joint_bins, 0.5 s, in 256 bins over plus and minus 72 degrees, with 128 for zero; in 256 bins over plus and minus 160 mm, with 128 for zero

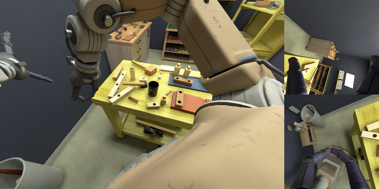R joints 122 16 -98 105 -62 16 -99, 400 -35 1164, 21 34 -92, 29 -92 -27, 0, tips 0 -9 145, 0 4 146. L joints 83 19 -67 79 -32 -39 -81, 678 64 1241, 89 -36 -30, 33 4 94, 126, tips 0 102 126, 0 -98 133. Torso joints 585. Base. Head -40 48. Camera 79 -50 1453, 51 -43 -74, -64 -77 0

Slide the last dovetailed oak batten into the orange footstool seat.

128 141 127 136 124 121 144 41 128 112 130 128 147 131 128 128 128 128 128 128 128 255 128 128 128 128 128 128 128 128 128 128 128 128
